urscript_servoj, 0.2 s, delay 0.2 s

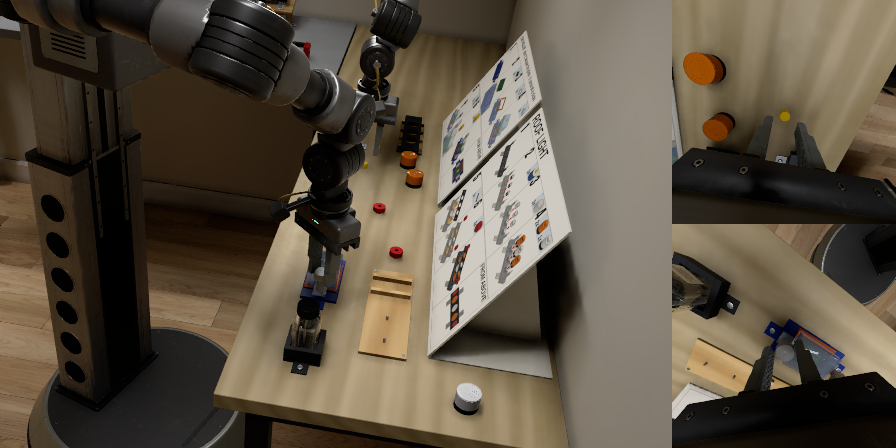R joints 93 11 -125 97 -55 -1 -70, 494 -122 54, 0 0 -100, -90 43 0, 30. L joints 88 53 -123 125 -62 -21 -94, 364 343 47, 1 0 -100, -95 -31 -1, 32. Torso joints 834. Base. Camera 886 -1008 773, -33 77 -54, 89 44 9
servoj([1.6273, 0.1948, -2.1855, 1.6870, -0.9669, -0.0105, -1.2274]) # right
rq_move(186) # right
servoj([1.5321, 0.9182, -2.1401, 2.1901, -1.0758, -0.3623, -1.6357]) # left
rq_move(181) # left
set_torso([0.834])
set_base([0.000, 0.000, 0.0000])

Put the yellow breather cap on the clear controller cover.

servoj([1.6268, 0.1935, -2.1957, 1.6892, -0.9528, -0.0153, -2.1046]) # right
servoj([1.5263, 0.9171, -2.1406, 2.1856, -1.0720, -0.3660, -1.6397]) # left
set_torso([0.836])
set_base([0.000, 0.000, -0.0001])
